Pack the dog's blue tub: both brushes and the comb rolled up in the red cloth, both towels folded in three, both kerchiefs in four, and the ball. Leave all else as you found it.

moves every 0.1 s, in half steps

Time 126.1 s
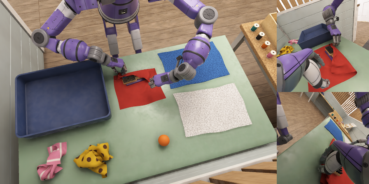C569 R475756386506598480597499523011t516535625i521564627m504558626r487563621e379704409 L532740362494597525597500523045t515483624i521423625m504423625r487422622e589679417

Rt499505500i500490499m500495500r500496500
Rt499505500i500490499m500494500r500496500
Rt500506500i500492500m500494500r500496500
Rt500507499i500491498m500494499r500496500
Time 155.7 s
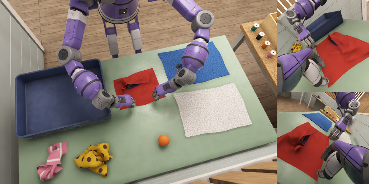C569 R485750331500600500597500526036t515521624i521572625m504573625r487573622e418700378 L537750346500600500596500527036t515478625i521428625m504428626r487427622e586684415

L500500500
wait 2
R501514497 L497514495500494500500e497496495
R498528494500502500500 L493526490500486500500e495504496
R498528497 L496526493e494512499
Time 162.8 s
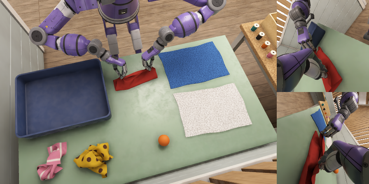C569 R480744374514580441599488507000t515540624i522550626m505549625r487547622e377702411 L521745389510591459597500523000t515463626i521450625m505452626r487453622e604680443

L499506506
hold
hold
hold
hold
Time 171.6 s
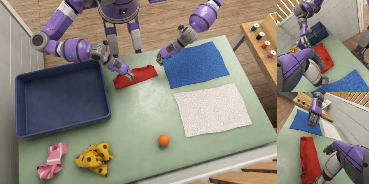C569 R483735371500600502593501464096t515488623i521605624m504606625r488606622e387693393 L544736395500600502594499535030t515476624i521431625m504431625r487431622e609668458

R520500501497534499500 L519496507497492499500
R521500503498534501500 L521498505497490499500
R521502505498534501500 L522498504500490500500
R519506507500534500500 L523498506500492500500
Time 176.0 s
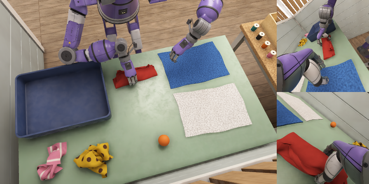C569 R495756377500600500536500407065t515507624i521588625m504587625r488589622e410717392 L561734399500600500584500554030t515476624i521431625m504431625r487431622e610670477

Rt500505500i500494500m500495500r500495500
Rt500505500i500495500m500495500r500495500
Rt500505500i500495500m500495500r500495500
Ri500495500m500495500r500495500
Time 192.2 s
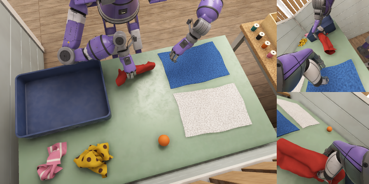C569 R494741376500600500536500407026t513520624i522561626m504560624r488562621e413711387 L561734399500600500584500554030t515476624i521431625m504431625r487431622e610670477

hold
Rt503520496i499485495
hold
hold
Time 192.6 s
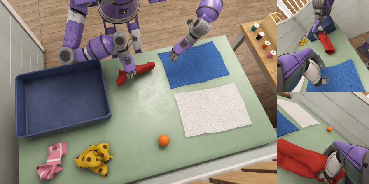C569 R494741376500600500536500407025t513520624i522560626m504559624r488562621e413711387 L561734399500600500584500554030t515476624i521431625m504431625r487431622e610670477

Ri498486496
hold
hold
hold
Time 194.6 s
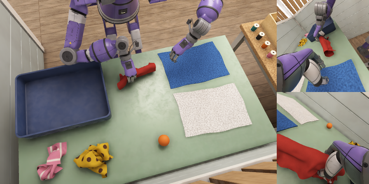C569 R496749373500600500530500405017t513524624i520554626m504558624r488563621e414715389 L561734399500600500584500554030t515476624i521431625m504431625r487431622e610670477

R504522488500504500500
R502522489t503520495m501496499e502500499
R500520493498502501500t503521495
hold
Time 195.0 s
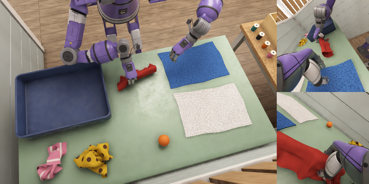C569 R497752371500600501529501404017t513524624i523553626m504558625r488563621e414715389 L561734400500600500584500554030t515476624i521431625m504431625r487431622e610670477

hold
hold
hold
hold
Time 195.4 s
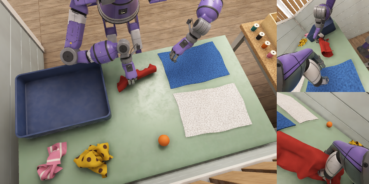C569 R497752371500600501528501404016t513525624i523554626m505558625r488563621e414715389 L561734400500600500584500554030t515476624i521431625m504431625r487431622e610670477

hold
hold
hold
hold
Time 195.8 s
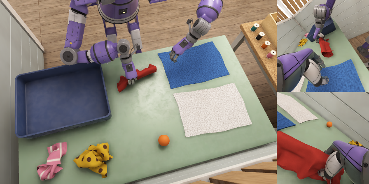C569 R497752371500600501528501404016t513525623i523554626m505558625r488562621e414715389 L561734400500600500584500554030t515476624i521431625m504431625r487431622e610670477

hold
hold
hold
hold
hold
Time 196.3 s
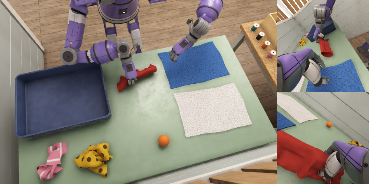C569 R497752371500600501528501404016t513525623i523554626m505558625r488562621e414715389 L561734400500600500584500554030t515476624i521431625m504431625r487431622e610670477

hold
hold
hold
hold
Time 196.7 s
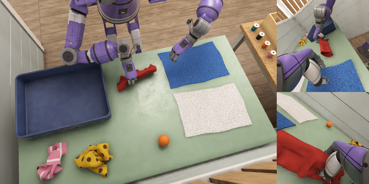C569 R497752371500600501528501404015t513525623i523554626m505558625r488562621e414715389 L561734400500600500584500554030t515476624i521431625m504431625r487431622e610670477

hold
hold
hold
hold
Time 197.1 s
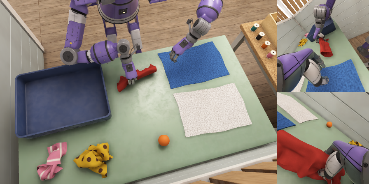C569 R497752371500600501528501404015t513526623i523554626m505558625r488562621e414715389 L561734400500600500584500554030t515476624i521431625m504431625r487431622e610670477

hold
hold
hold
R497514499498500501500t503518496i498488495
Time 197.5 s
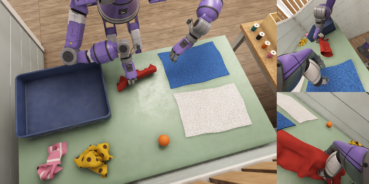C569 R497752371500600501528501404015t513526623i523554626m505558625r488562621e414715389 L561734400500600500584500554030t515476624i521431625m504431625r487431622e610670477

Rt502508499i499500499m499505500r500507501
Rt502489502i499521502m499518502r500519502
Rt502476501i501534500m500531500r500525501
Rt501472501i499534498m500524500
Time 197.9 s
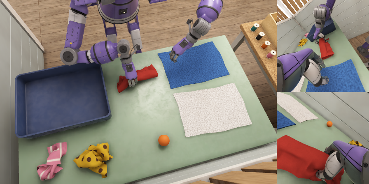C569 R496753371500600501528501404055t515511625i523580628m504582626r488584623e414715389 L561734400500600500584500554030t515476624i521431625m504431625r487431622e610670477

Rt501477499i498522497m500517499r500514499
Rt501486498i498508498m500507499
R500502500t500497499
Rt500504500i500499500
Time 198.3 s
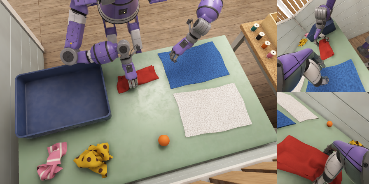C569 R496754371500600500528500404083t515495623i521594625m504593625r488594622e414716389 L561734399500600500584500554030t515476624i521431625m504431625r487431622e610670477

hold
Rt500504501
hold
hold
hold
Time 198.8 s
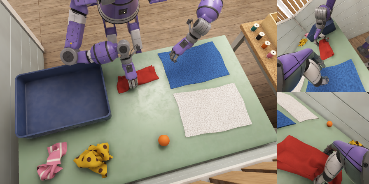C569 R496754371500600500528500404078t515500625i521593625m504593625r488594622e414716389 L561734399500600500584500554030t515476624i521431625m504431625r487431622e610670477

hold
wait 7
R500488500
R500476500
R500470500
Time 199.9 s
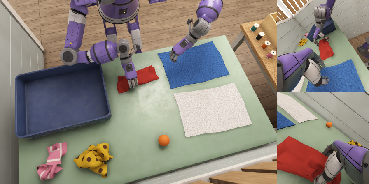C569 R496751371500600500528500404078t515500625i521593625m504593625r488594622e414715389 L561734399500600500584500554030t515476624i521431625m504431625r487431622e610670477

R500468500
R497458495500494500500
R490450492500488500500
R484444487500486500500
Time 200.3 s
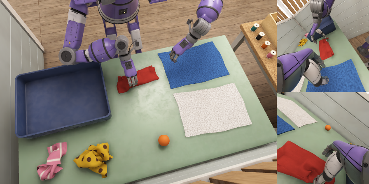C569 R495742370500600500532500405078t515500625i521593625m504593625r488594622e413711386 L561734399500600500584500554030t515476624i521431625m504431625r487431622e610670477

R483446485500484500500e474460486
R489468491500488500500
R498488497
hold
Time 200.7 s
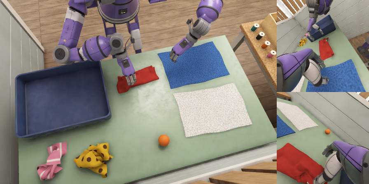C569 R493734368500600500540500408078t515500625i521593625m504593625r488594622e410706384 L561734399500600500584500554030t515476624i521431625m504431625r487431622e610670477

hold
hold
R491502504500486500500t500505500i500493500m500494500r500495500 L489502502500494500500t500503500i500497500m500497500r500497500
R482504510500472500500t500510500i500488500m500489500r500490500 L478504503500490500500
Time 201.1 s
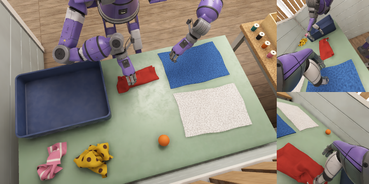C569 R492735368500600500544500410075t515501625i521591625m504592625r488593622e408705385 L560734400500600500583500556031t515476624i521431625m504430625r487430622e609670477

R477504513500466500500t500511500i500487500m500488500r500489500 L472506505499490498500
R479504512500466500500t500510500i500494500m500489500r500489500 L472508502500490500500
R481506511500466500500t500508500i500495500m500495500r500495500 L474508501500488500500
R482506510502466499500t500503500i500496500m500497500r500495500 L474508501500490500500
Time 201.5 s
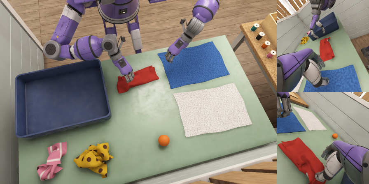C569 R488736371500600500565500424049t515514625i521579625m504578625r488580622e397702389 L554736400500600500578499563035t515479624i521428625m504428625r487428622e610670476

R481506511502466499500t500503500 L472510502500490500500
R482508510500466500500m500498500 L474510501500490500500
R483508511500466500500t500508499i500496500m500497500 L473510499498490501500
R483508511502466499500t500502500i500499500m500499500 L473510496500490500500
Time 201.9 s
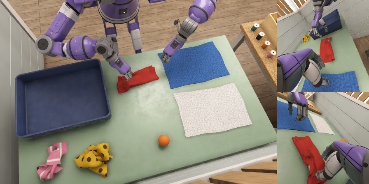C569 R484737373500600500583500444042t515518625i521575625m504576625r488577622e389698393 L549738400500600500573500568035t515479624i521428625m504428625r487428622e610671473

R485510510502466499500t500499500i500501500m500501500 L473510496500490500500
R485510510500466500500 L474512494500492500500
R487510509500466500500 L474514494500492500500e501498470
R487512509500466500500 L474514494500492500500e499500467
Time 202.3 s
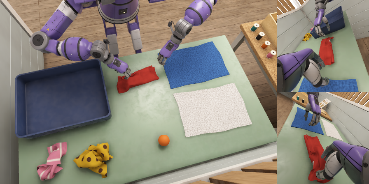C569 R481739376500600500594500467043t515518624i521576625m504576625r488577622e384695396 L543741399500600500568500573035t515479624i521428625m504428625r487428622e610671467

R487512509500466500500 L477514494500492500500e499502469
R488512508500466500500e493486500 L476516497500492500500
R490514507500466500500 L475514495498492501500
R490516509502466499500 L477516494498492501500
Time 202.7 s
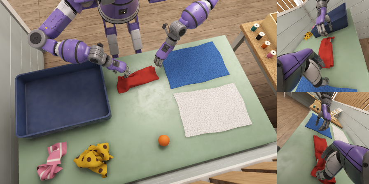C569 R478742377500600500600500493043t515518624i521576625m504576625r488577622e383692397 L537744398500600500563500577035t515479624i521428625m504428625r487428622e609672460

R491514508502466499500 L477518494500492500500
R492514506500468500500 L477516494500494500500
R495508503500480500500 L485510496
hold
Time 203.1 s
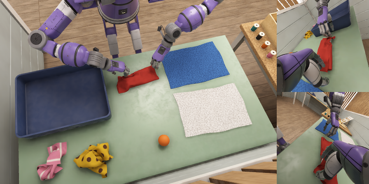C569 R477745379501600500599499514043t515518624i521576625m504576625r488577622e383693396 L533747397500600500560500580035t515479624i521428625m504428625r487428622e608675454

hold
hold
R500502500
R500502500497500499500t500505500i500495500m500495500r500494500 L502502499499502498500
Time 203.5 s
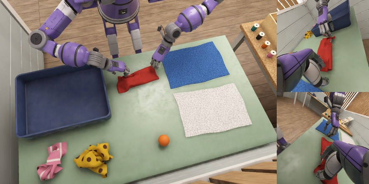C569 R477745379500600500599500514043t515518624i521576625m504576625r488577622e383693396 L533747397500600500560500580035t515479624i521428625m504428625r487428622e608675454

R497504499494502499500 L503504498498506497500
R496506498492504498500t500505500i500495500m500495500r500494500 L503506498498510497500
R498508497492504498500t500504500i500496500m500495500r500494500 L502506499498510497500
R498508497492504498500t500504500i500496500m500495500r500494500 L502506499498510497500
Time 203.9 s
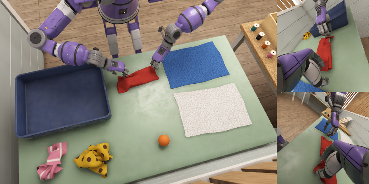C569 R476746378501600495599499512032t515523625i521570625m504570625r488569622e382693398 L533748396502600498565500576035t515479624i521428625m504428625r487428622e608675453

R496508498491504497500t500504500i500496500m500495500r500494500 L503506498496510498500
R496508498491504497500t499505500i500496500m500495500r500494500 L503506498496512498500
R497508499491504497500t499505500i500496500m500495500r500494500 L503506498497512495500
R498508497492502498500t500505500i500495500m500495500r500494500 L502506496497510495500
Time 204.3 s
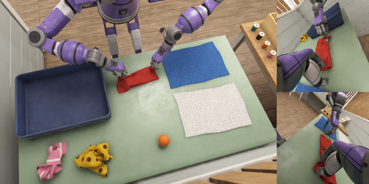C569 R476748378503599489600498510022t515528625i521565625m504564625r488562622e380693400 L534749396504600496570500571035t515479624i521428625m504428625r487428622e608675453

R498506497492502498500t500505500i500495500m500495500r500495500 L503506498498510497500
R498506497491504497500t500505500i500495500m500495500 L502506499498510497500
R496508498491504497500t500505500i500495500m500496500 L502504499496510498500
R497506499493504497500t500502500i500499500m500499500 L502504499496508498500
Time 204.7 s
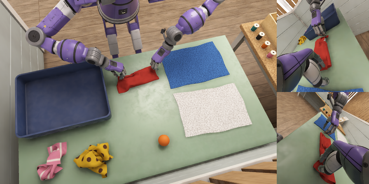C569 R475749377505598481600497507008t515535625i521559625m504557625r488556622e379693402 L535751395506600492576500565035t515479624i521428625m504428625r487428622e608674452

Rt501507498i500496499m500497499 L502502499499504498500
Rt500503499i500498500m500499500
Rt500508498i500495499m500497499
Rt501512496i500493498m500497499
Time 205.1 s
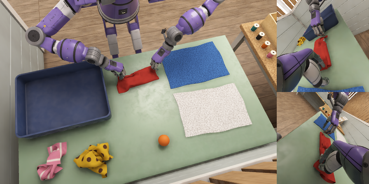C569 R475750377505598480600496506001t516540623i521556625m504556625r488556622e378693403 L535751395507599492577500563035t515479624i521428625m504428625r487428622e608674452

Rt500497501i500501500m500501500
Rm500502501
R499504498 L500504500
R499510498 L500508500
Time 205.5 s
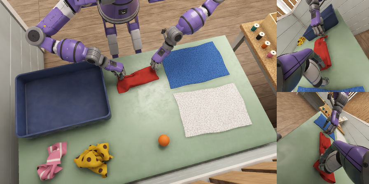C569 R475750376505598480600496506002t515538624i521556625m504556625r488556622e378693403 L535751395507599492577500563035t515479624i521428625m504428625r487428622e608675452

R500516500 L500512500
R500518500 L500512500
R500516500 L500512500
R500516500 L500512500
